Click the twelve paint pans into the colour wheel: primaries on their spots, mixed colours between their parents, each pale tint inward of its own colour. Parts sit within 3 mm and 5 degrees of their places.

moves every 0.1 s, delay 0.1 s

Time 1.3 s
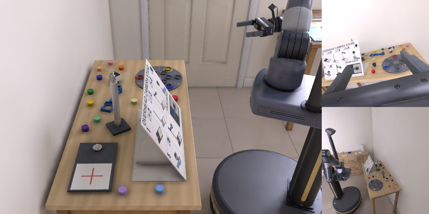C537 R593657600402507483483501599110e644571589

hold
B504500500
B515502500
B530504500
B544505500
B553506500
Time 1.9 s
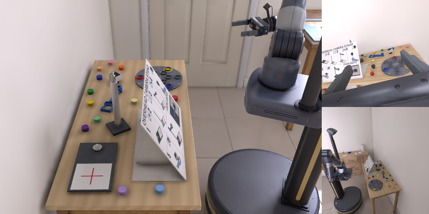C537 R584657602402507483483501599110e637571591

B556506500
B555506500
B551506500
B543505500
B531503500
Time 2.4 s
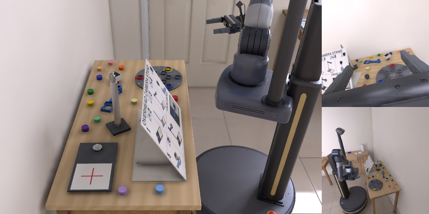C537 R555657610402507483483501599110e609571598

B515501500
R503499499
hold
hold
hold
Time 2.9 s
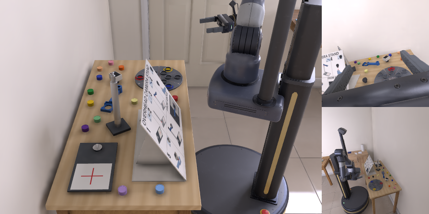C537 R550657611402507483483501599110e601571600

hold
hold
R498501499500500499460
R491510493501501497460
R482520486501501494460
R475529479501500490460
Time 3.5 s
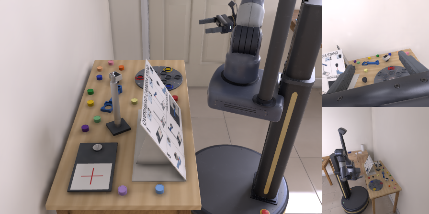C537 R548659610402510483483500599097e600571601

R471536473502499486464
R468541467503497483500
R468543463504494481500
R471544461505492480500
R475542462506491480500
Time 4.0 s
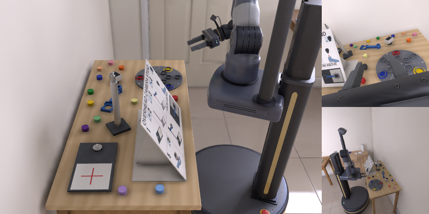C537 R531679595409536480479501598052e585573606

R480538464506490480500
R484536466506489481500
R487533468507489483500
R489530470507490484500
R490527470508491485500
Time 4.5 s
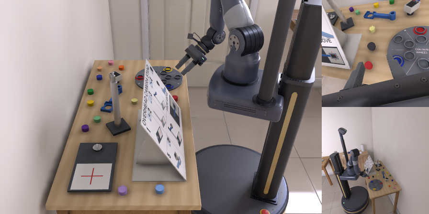C537 R521700576432568470460500592052e555576602

R491525471508493486500
R494522475506495488500
R497519480505496492500
R499512489503498496500
hold
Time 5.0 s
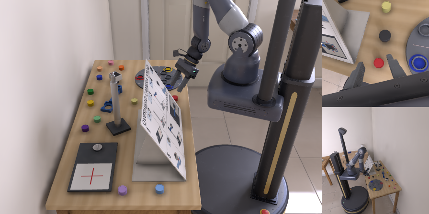C537 R516714561455585473449500586052e531580584

hold
hold
hold
hold
R498511502
R495522503
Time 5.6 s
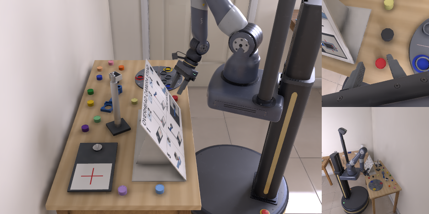C537 R516715560456586474449500586052e530581583

R495521503
R498514502
R500511501
R501509500
R501505500
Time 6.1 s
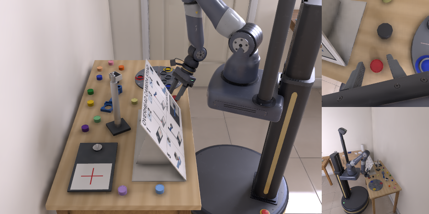C537 R514724561456586473449500586052e522592588

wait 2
R500500500
hold
R501500500500500500460
R501500500500500500460
R501499500500500500460
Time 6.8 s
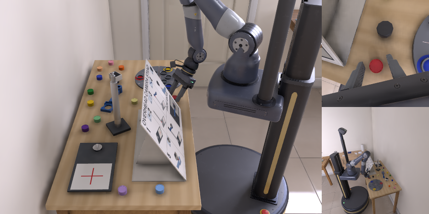C537 R514726561456586474449500586046e521594589

R500499500500499500463
hold
hold
R501496500
R501488500
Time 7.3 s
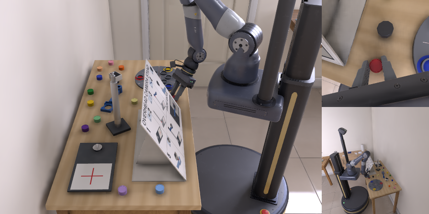C537 R514726561456586473448500585028e521594589

R497479504500502500500
R492473510500505501500
R486474519500509502500
R478480529500512501500
R473489534500513500500
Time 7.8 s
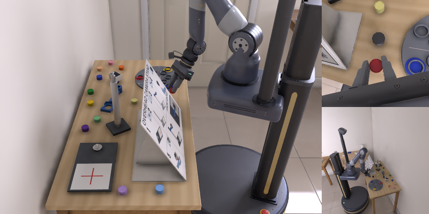C537 R512716565454585476453499588028e531581584

R471497536499512499500
R470501538499512499500
R469502540500513499500
R469500539501513500500
R470498538501512500500
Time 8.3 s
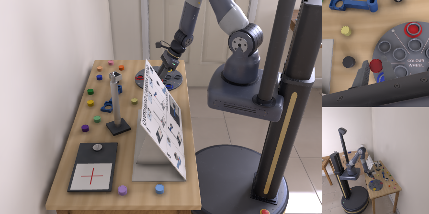C537 R496713584450586486475501597028e535579586

R472497536500511500500
R474498533500511501500
R478501528500510501500
R483505522500508500500
R490505514500505500500
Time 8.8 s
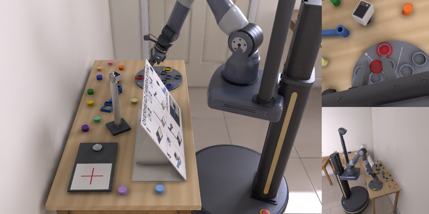C537 R480713605448586499498500600028e532582590

R496503506
hold
hold
hold
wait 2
R501498499
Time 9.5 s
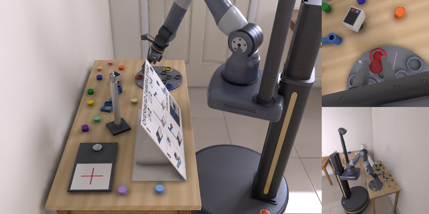C537 R477715609448586501502500600028e531585591

hold
hold
R501500500
hold
R500500500
R492504502
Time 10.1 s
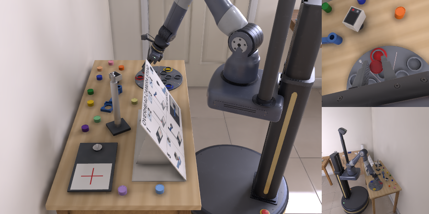C537 R477715609448586501502500600028e531584591

R484509504
R484513504
R489514503
R495512501
R499511500
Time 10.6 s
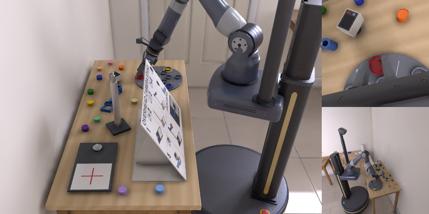C537 R470721611449586501502500600028e526590592

R500513500
R501515500
R501514501
R501513500
R501506500
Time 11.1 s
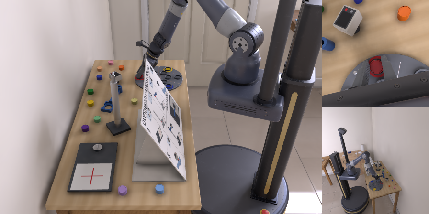C537 R470724611447585501502500600029e524594594

R501499500
R501498500
hold
hold
R501498500500501500512
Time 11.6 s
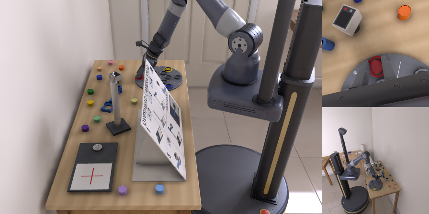C537 R470724611448586501502500600028e524594594

hold
hold
R501499500
R501495500
R501488500
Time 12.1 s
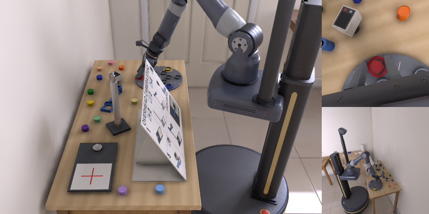C537 R470723611448586501503500600040e524593593

R497480493500498500500
R490475482500495500500
R480475470501493501500
R469478459501491502500
R462482452500489502500
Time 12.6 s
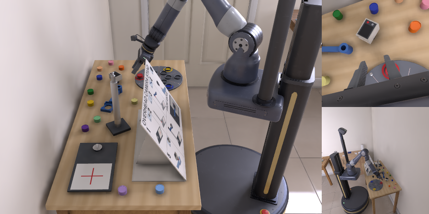C537 R463712601448585498495499600040e526586586

R459485450499490502500
R458489452499491502500
R456493451499492502500
R456500453499493502500
R454507456499492502500
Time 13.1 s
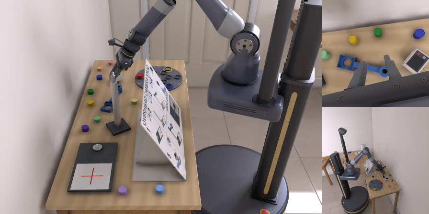C537 R439706574446583488478499597040e519586570

R457514460499492501500
R463518465499494501500
R471519472499495501500
R479520479499496501500
R488515488499497501500
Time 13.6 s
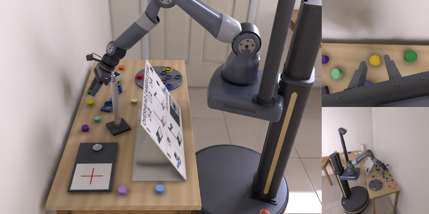C537 R419716555447582481466500594040e506601560

R496506495500499501500
hold
hold
hold
hold
hold
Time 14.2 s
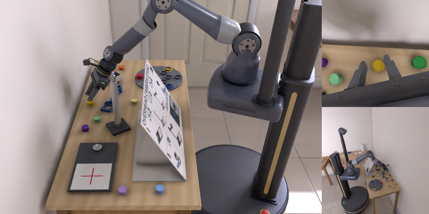C537 R416719553446582480464500593040e503606559

R501499502
hold
hold
R502499501
hold
R501500500500500500512
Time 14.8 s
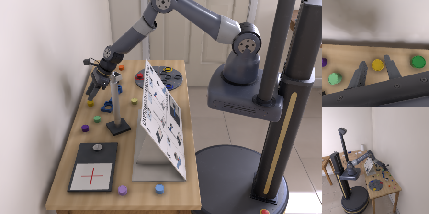C537 R417719553446582480464500593040e503606559

R500509500
R499517500
R500517500
R501510500
R501504500
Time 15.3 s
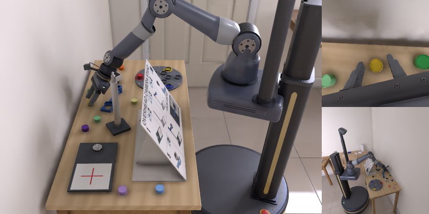C537 R416725553447582480464500593052e501611559

hold
hold
hold
R501499500500500500460
R501499500500500500460
R501499500500500500460
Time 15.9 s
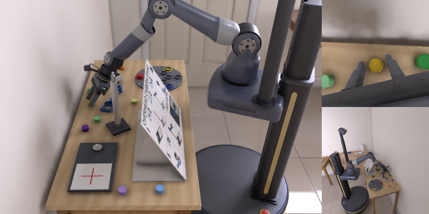C537 R416726553447582480464500593043e501611559

R501499501500500500461
hold
hold
R501495500
R501487500
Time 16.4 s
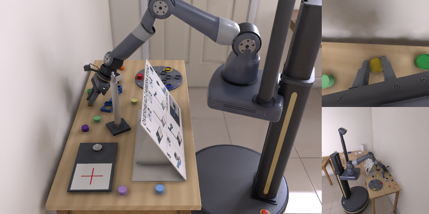C537 R416726553447582480464500593028e501612559

R505479503499500501500
R513472510499501501500
R523470519500502501500
R533475528501502501500
R540482536500503500500
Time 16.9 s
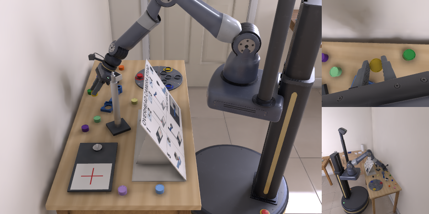C537 R423713559445581481466499594028e507601561

R544488539500504499500
R546494540500505498500
R548497540500505498500
R548500539499505498500
R547501539499506499500
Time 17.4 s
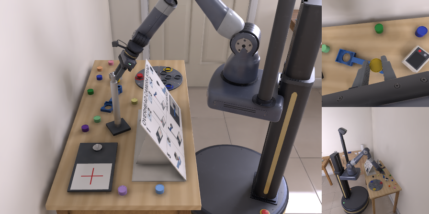C537 R448709580445582485474500597028e519587573

R547501539500507499500
R547500539500508500500
R547499539500510500500
R548500540501512500500
R548499539501513500500
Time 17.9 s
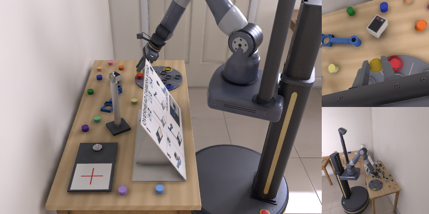C537 R474709601444583493490501599028e531582586

R548499539501515500500
R548500538501516501500
R549501537501517501500
R545504533500516500500
R541509528500515500500
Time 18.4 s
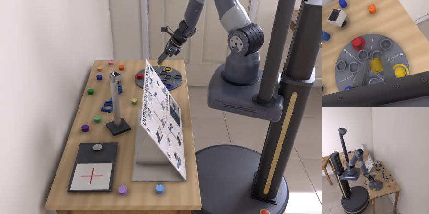C537 R500709622443582511519500598028e545579598

R532514522501512500500
R523516516501509499500
R513513509500506499500
R505506504
R501501501
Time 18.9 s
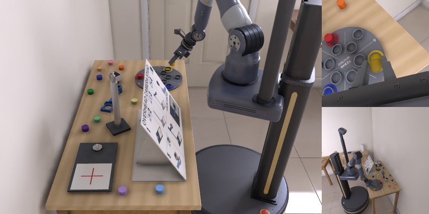C537 R514716631446582520536500593028e551584608

hold
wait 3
R499500498
hold
hold
hold
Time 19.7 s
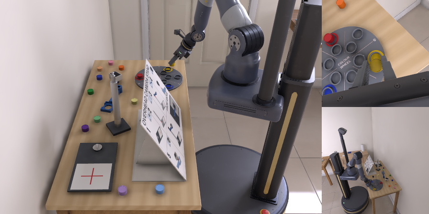C537 R513716631446582520536500593028e551584608

R493503501
R485507502
R486510502
R491510502
R496510501
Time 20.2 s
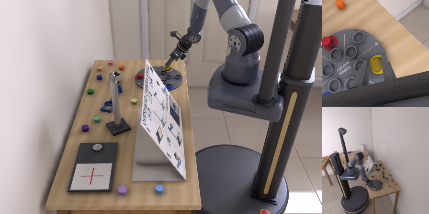C537 R508720632447582520536500593028e547587609

R499511500
R500513500
R500515499
R499513499
hold
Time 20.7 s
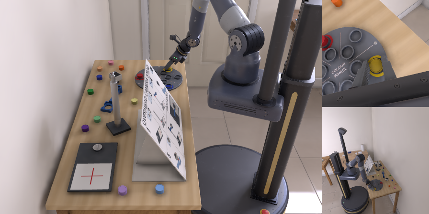C537 R508724632446581522536499593028e544592612

R500505498
R500498498
R500497498
hold
hold
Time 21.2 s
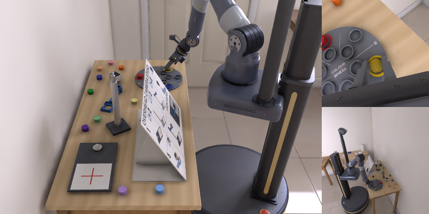C537 R508724632447582521536499593028e544592611

R500496498500500501512
hold
hold
hold
R500496500
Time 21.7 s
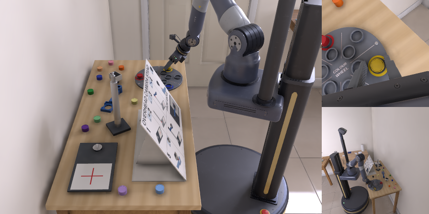C537 R507723632446582521536500593040e544591611

R500489500
R494482498499498500500
R482479496499494499500
R467482493500491499500
R456489490500488500500
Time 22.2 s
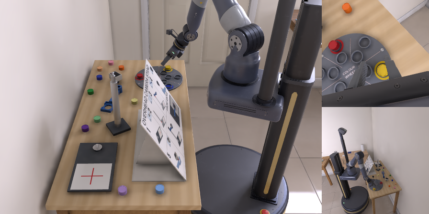C537 R502716631446582517531500595040e545585606

R450494489500487501500
R448494488500488501500
R449493487500488501500
R449493487500489501500
R450493488500491501500
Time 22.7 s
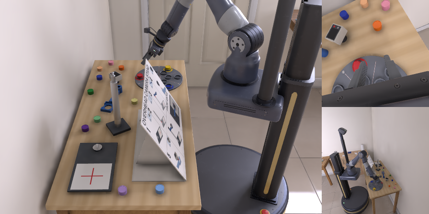C537 R474712625443582505508500600040e535586598

R449492488500492501500
R447490489499493502500
R445489489499494502500
R445491489500495502500
R445497488500496501500
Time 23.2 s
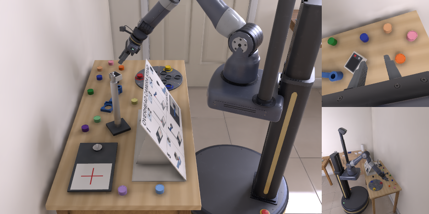C537 R444708619441580496494500600040e524593592

R448507486499497500500
R456517486500498499500
R466523488501499498500
R478523491
R489517495500500500500
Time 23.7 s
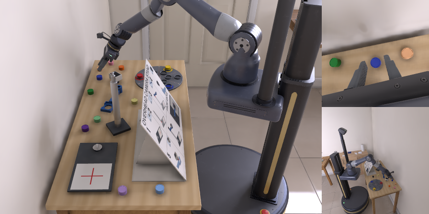C537 R419715612443582494490500599040e511609588

R496508498
R500501500
hold
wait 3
R502499501
hold
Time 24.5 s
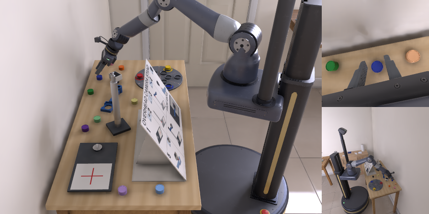C537 R417719611443582494490500599040e508614587

hold
hold
R501508498500500500512
R501517497
R501517498
R501510500
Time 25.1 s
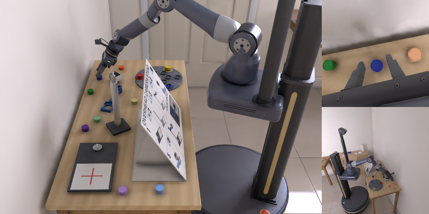C537 R418723611443582494490500599052e507616588

R501505500
hold
hold
hold
R501499500500500500460
R501499500500500500460
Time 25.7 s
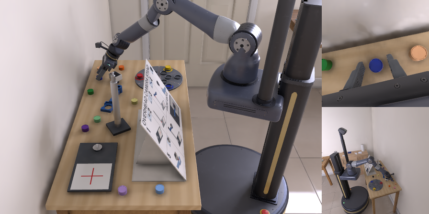C537 R418726611443582494490500599052e507619588

R501499500500500500460
R501499500500500500460
R501499500500500500466
hold
R501495500
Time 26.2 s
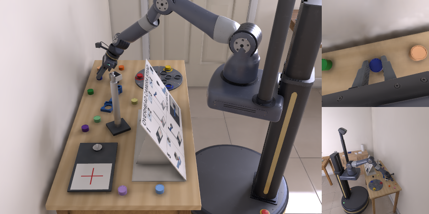C537 R418726611443582494490500599028e507619588

R501487500
R504477499
R511468498500499501500
R522464497500497502500
R533466495500496502500
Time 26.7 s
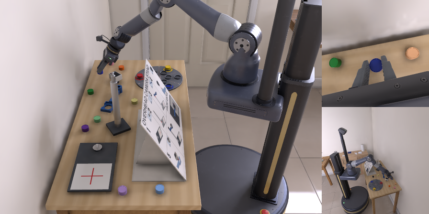C537 R421715610442581494489500599028e509610587

R541474493500496502500
R546485491500496501500
R548495490500496499500
R549502489499497498500
R551506488499497498500
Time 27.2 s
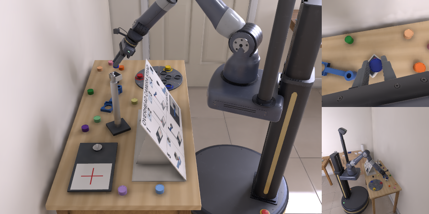C537 R444706606442580490482499598028e522591586

R551507487
R548506488500499499500
R545504490500500499500
R544502491500501499500
R544501491500502499500
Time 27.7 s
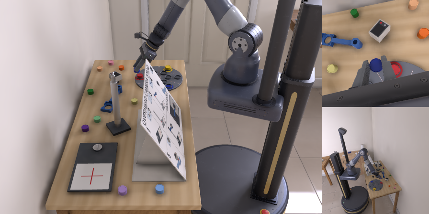C537 R470709599443581488480500598028e530583587

R545501491500503499500
R546502491500505500500
R546503491500506500500
R546504491500506499500
R543505490500507499500
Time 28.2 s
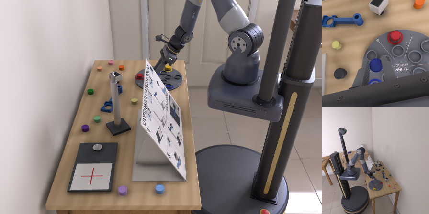C537 R495710594443582493488501599028e538578589

R539507490500507500500
R533511491500507500500
R525515494501506500500
R516513497501504500500
R507506499
